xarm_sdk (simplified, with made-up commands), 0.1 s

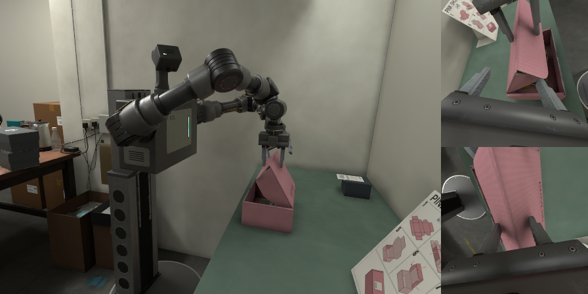R 529 9 206, 2 0 -100, 100 4 2, 55. L 538 130 208, 31 -76 -57, -85 6 -53, 91. Base. Camera 663 -970 493, -33 92 -23, 94 34 3
right.set_servo_cartesian([529.4, 8.6, 206.1, 179.0, 0.2, 92.4])
right.set_gripper_position(422)
left.set_servo_cartesian([538.3, 130.4, 208.1, -136.9, -38.9, -124.3])
left.set_gripper_position(705)
base.move(0.0, 0.0, 0.0)

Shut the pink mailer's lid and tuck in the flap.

right.set_servo_cartesian([531.0, 8.9, 204.1, 178.9, 0.1, 92.3])
right.set_gripper_position(396)
left.set_servo_cartesian([572.8, 149.7, 204.0, -149.7, -41.4, -115.5])
left.set_gripper_position(777)
